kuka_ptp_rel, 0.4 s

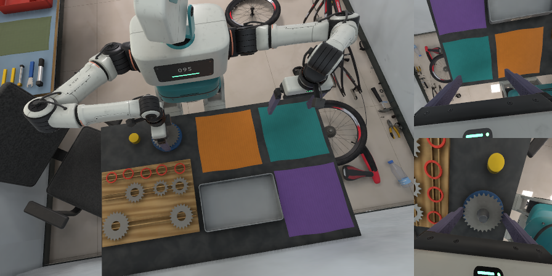R joints 111 39 -99 134 -75 82 2, 291 -124 38, -1 0 -100, -100 -1 1, 117. L joints 139 69 -102 112 -60 115 -133, 329 339 218, 0 0 -100, 0 -100 0, 128. Torso joints 301. Base. Camera 635 23 939, -32 2 -95, 15 99 -3

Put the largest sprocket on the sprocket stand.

R: PTP_REL {A1 -1.22, A2 -0.13, A3 -1.09, A4 0.40, A5 -2.03, A6 -0.83, A7 0.51}
R: GRIP(108.0)
